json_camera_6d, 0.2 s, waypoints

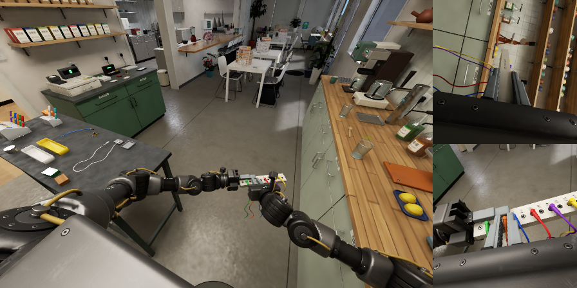R 175 165 674, -6 -20 98, 100 -4 6, 10. L 171 166 718, 100 -5 6, 0 -75 -66, 19. Head 24 41. Camera 726, 0 -75 -66
{"right": {"position": [0.175, 0.165, 0.674], "rotation": [-0.024, -0.980, -0.198, 0.998, -0.036, 0.055], "gripper": 0.010}, "left": {"position": [0.171, 0.166, 0.718], "rotation": [-0.082, -0.659, 0.748, -0.001, -0.750, -0.661], "gripper": 0.019}, "head": [0.420, 0.721]}

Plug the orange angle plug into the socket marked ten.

{"right": {"position": [0.175, 0.166, 0.676], "rotation": [-0.025, -0.980, -0.198, 0.998, -0.036, 0.055], "gripper": 0.010}, "left": {"position": [0.171, 0.165, 0.717], "rotation": [-0.081, -0.657, 0.749, -0.008, -0.751, -0.660], "gripper": 0.000}, "head": [0.420, 0.721]}
